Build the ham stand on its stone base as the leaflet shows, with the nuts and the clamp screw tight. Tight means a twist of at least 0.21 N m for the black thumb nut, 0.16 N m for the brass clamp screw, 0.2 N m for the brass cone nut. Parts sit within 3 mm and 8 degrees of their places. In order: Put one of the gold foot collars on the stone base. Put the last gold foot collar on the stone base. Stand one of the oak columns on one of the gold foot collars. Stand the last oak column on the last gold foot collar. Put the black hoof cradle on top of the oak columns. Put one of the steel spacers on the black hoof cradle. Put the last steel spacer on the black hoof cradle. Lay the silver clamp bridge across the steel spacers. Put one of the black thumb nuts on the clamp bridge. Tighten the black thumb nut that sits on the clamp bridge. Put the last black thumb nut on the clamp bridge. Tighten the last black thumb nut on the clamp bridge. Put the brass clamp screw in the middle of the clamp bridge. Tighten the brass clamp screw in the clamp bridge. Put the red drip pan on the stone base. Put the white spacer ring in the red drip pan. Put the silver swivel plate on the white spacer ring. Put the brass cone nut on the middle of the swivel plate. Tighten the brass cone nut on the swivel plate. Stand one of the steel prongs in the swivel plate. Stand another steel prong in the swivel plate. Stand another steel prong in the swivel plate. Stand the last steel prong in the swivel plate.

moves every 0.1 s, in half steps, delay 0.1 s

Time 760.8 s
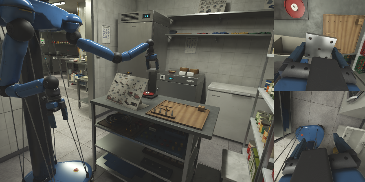C515 R390607455514599496480499402094e310566476 L537545615521598505572488431092e457521592

B454517490
B457515491
B460515492
B463514493
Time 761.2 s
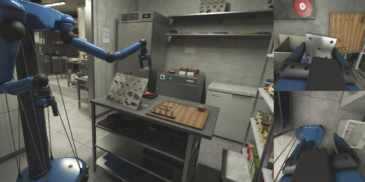C515 R371607466514599496478499403094e291566490 L522545622521598505570488429092e441521601

B466512493
B470510494
B474509495
B478508496
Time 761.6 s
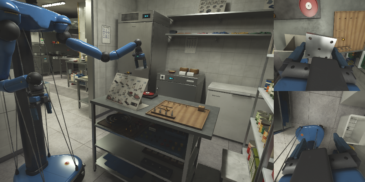C515 R358607474514599495476499403094e277566501 L511544627521598504568488428092e429521608

B482507496
B486505497
B490504498
B494502499
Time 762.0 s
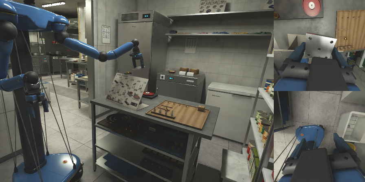C515 R351607479514599495475499403094e269566506 L506545630521598504568488427092e423521612

hold
B498503499
B497508497
B494513495
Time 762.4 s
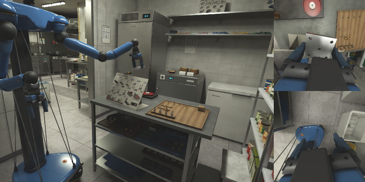C515 R350607480514599495474499403094e268566508 L506545630521598504567489427092e422521614

B492517494
B490521493
B489525491
B487529489
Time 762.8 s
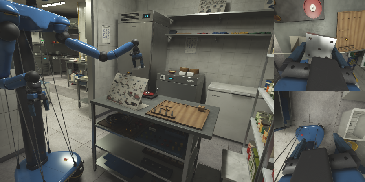C515 R347607488514599495472499404094e266566517 L506545635521598504566488426092e422521619

B486532487
B484535486
B483538486
B482541485
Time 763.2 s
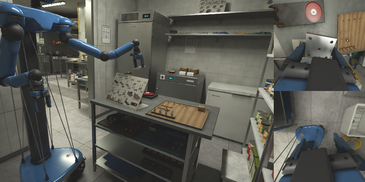C515 R344607502514599495468499405094e264566533 L509545643521598503563489423092e424521630

B481543484
B480544483
B480544483
B481544483
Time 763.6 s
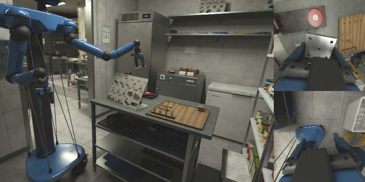C515 R339607521513599494464499407094e261566556 L511545654521598502559488420092e426521644

B481544484
B480544484
B481543484
B482541484
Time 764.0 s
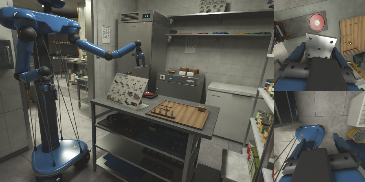C515 R336607541513599493459499409094e260566579 L514545664521598501555489417092e429521659

B483539485
B483536486
B485533488
B487529489
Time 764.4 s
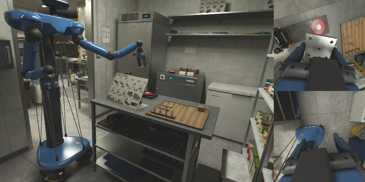C515 R334607558513599492455499411094e260566600 L518545673521598499551488415092e432521672

B489526490
B490522492
B492518494
B494513495
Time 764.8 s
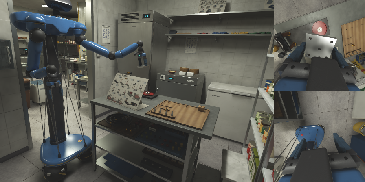C515 R334607569512599492453499412094e260566614 L520545679521598499549488413092e435521681

B496508496
B498504498
B499503499
B499507497
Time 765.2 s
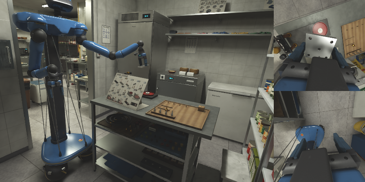C515 R333607572512599492452499412094e260566619 L521545681521598499548488413092e436521684

B498514493
B497521489
B496526487
B496532485
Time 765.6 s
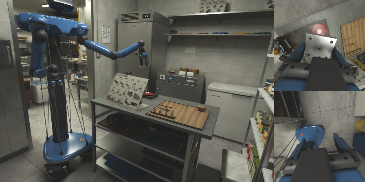C515 R334607577512599492449499414094e262566625 L524544680521598499546489412092e439521687

B495537482
B495540479
B495543477
B494546476
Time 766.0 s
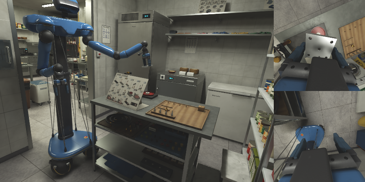C515 R337607591512599491445499417094e268566642 L533545684521598497540488409092e447521694

B493549475
B494550475
B494551475
L500498500 B493550475
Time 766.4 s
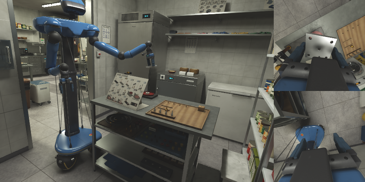C515 R342607609511599490438499421094e277566664 L544544686521598495533488406092e460521702

B493549475
B494547476
B495544478
B495540480
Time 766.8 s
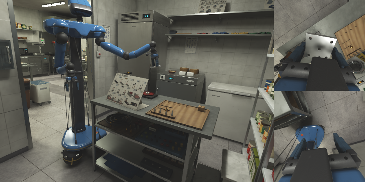C515 R348607625510599489433499426094e287566686 L556545687520598494526488404092e473521710

B495536481
B496531484
B497526487
B497520490
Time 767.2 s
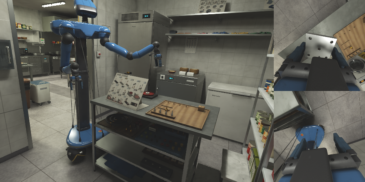C515 R354607637509599489429499430094e296566702 L565545687520598493521488403092e483521715

B497514493
B499507496
L494494498500500498500
hold
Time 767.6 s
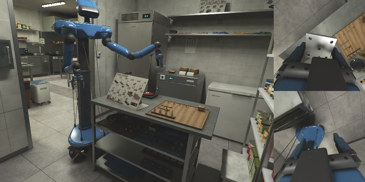C515 R356607641509599488427499431094e300566708 L567545687520598492519488403092e487521717

hold
hold
hold
hold
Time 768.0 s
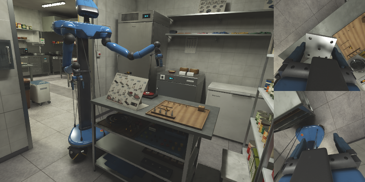C515 R355607640509599489427499431094e300566708 L567545686521598492519488403092e487521716

hold
R498500500
hold
hold
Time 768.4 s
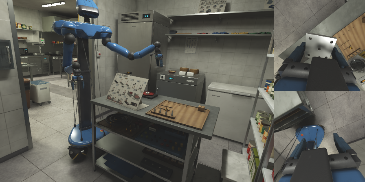C515 R355607641509599489427499431094e300566708 L567545687520598492519488403092e487521717

hold
hold
hold
hold
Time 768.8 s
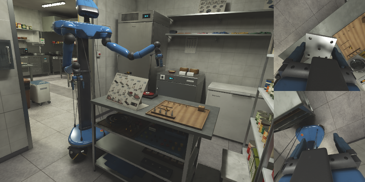C515 R355607640509599489427499431094e300566708 L567545687521598492519488403092e487521716

hold
L496496500
hold
L498496502
hold
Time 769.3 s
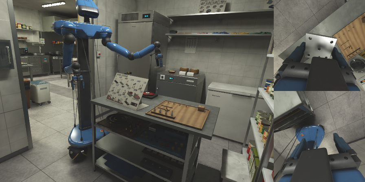C515 R355607640509599489427499431094e300566708 L567545687521598492519488403092e487521717

hold
L490520502498492502500
L478546502498482506500
L468568501498474510500
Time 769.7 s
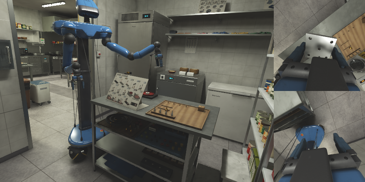C515 R355607641509599489427499431094e300566708 L566546687520598492522488403092e486523717

L466578501498468510500
L462584503498466510500
L462584505498466510500
L462584503500468510500
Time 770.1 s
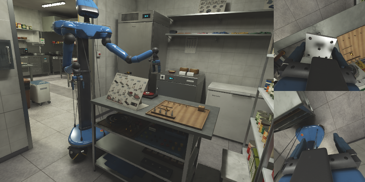C515 R355607640509599489427499431094e300566708 L559564688514599495544489411092e480533718

L462584503500468510500
L460586503500466510500
L462584503500466510500
L462582503502468510500
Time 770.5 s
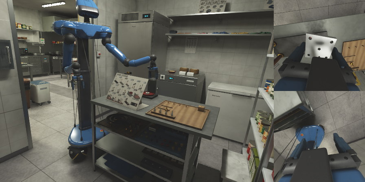C515 R355607640509599489427499431094e300566708 L550583688508600497566493425092e474542719

L466576503502470508500
L472566503502476506500
L478554504502482504500
L488538502500488502500
